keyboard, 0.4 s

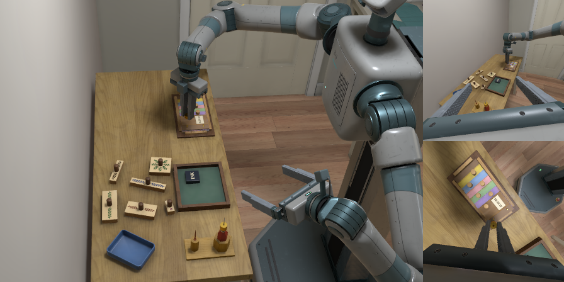R -13 1233 1427, 0 100 0, 78 0 -63, 18. L 199 992 896, -55 40 73, 78 -5 62, 128. Base. Camera 1319, 4 69 72, 100 -6 0

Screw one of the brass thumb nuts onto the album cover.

R> d1 f25 x4
